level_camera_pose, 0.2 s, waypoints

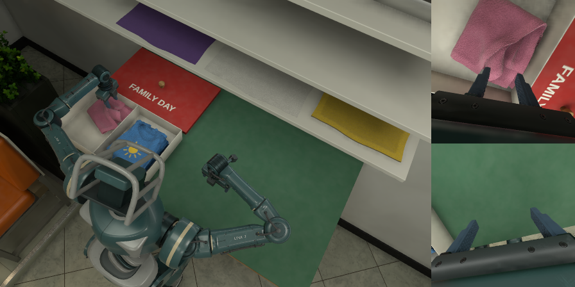R 68 1241 518, 3 100 9, 81 3 -59, 101. L -444 1313 962, 0 100 1, 44 0 90, 48. Base. Camera 1420, 5 87 49, 100 -5 0
R517810379503600509581503441101 L389828491500600501544500590048 B500500500

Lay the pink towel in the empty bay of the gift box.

L390829489500600501545500589045
